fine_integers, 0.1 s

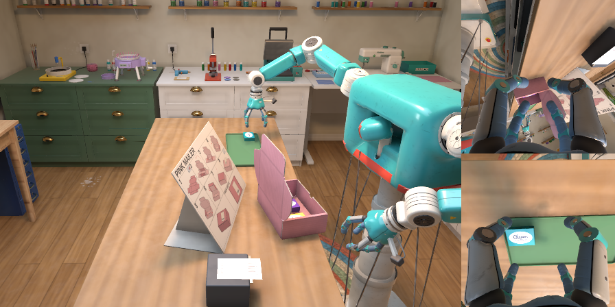R 331 -633 113, -1 1 -100, 86 51 0, 105, tips 0 -59 123, 59 0 123, 0 59 123, -59 0 123. L 384 331 148, 32 -56 -77, 73 66 -17, 44, tips 0 29 123, 29 0 123, 0 -29 123, -29 0 123. Base. Camera 907 1010 773, -24 -87 -43, -97 26 1
33069,-63273,11290,-15414,-27175,-77,10516,0,-5926,12328,5923,0,12302,0,5930,12310,-5939,0,12323,38439,33070,14839,9517,23454,-5648,4424,0,2860,12264,2900,0,12286,0,-2904,12330,-2925,0,12321,0,0,0

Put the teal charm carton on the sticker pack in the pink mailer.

32553,-67424,10864,-14892,-27584,-98,10521,0,-5904,12323,5907,0,12360,0,5930,12305,-5913,0,12319,38452,33071,14833,9517,23457,-5647,4434,0,2889,12246,2997,0,12276,0,-2895,12336,-2994,0,12302,0,1,-3
